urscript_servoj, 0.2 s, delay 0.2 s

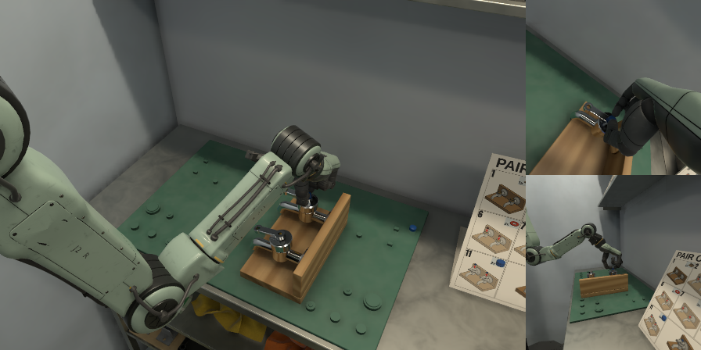R joints 12 11 107 13 -83 -19, 623 -45 124, 0 0 -100, 98 18 0, 1, tips 23 42 128, 24 70 131, 8 54 76, -14 51 67. Torso joints 755. Base. Camera 7 -443 841, 56 49 -66, 64 -77 -3
servoj([0.2032, 0.1903, 1.8681, 0.2329, -1.4482, -0.3382])
rq_move(252)
set_thumb([0.023, 0.042, 0.128])
set_index([0.024, 0.070, 0.131])
set_middle([0.008, 0.054, 0.076])
set_ring([-0.014, 0.051, 0.067])
set_torso([0.755])
set_base([0.000, 0.000, 0.0000])

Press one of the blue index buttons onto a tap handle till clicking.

servoj([0.2040, 0.1928, 1.8751, 0.2330, -1.4565, -0.3372])
rq_move(255)
set_thumb([0.024, 0.046, 0.126])
set_index([0.025, 0.065, 0.129])
set_middle([0.008, 0.053, 0.077])
set_base([0.000, 0.000, -0.0002])
